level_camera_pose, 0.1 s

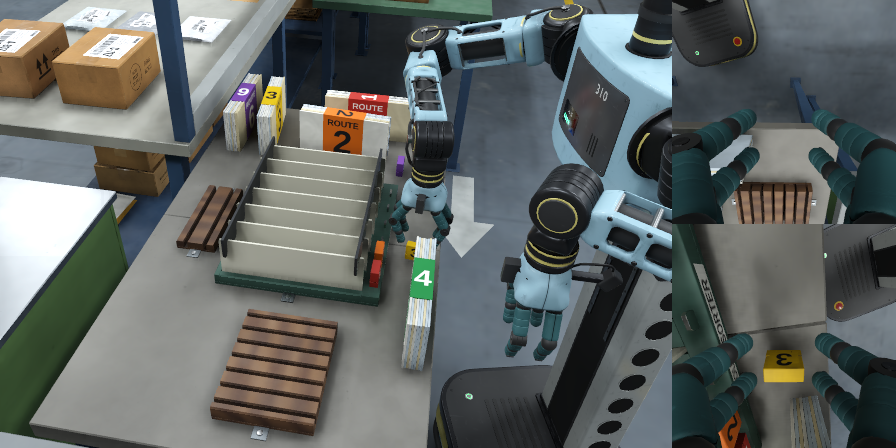R 185 787 958, 0 100 0, 95 0 -31, 49, tips 19 -32 131, 19 32 131, -19 33 131, -19 -32 131. L 269 629 562, 0 100 0, -17 0 -99, 43, tips 19 30 131, 19 -30 131, -19 -29 131, -19 30 132. Base. Camera 811, 2 62 78, 100 -2 0
R546697489500600500595500469049t500500500i500500500m500500500r500500500 L567657391500600500483500401043t500500500i500500500m500500500r500500500 B500500500

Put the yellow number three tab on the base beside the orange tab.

R546700489500600500595500469039t500505500i500495500m500495500r500505500 Li500499500
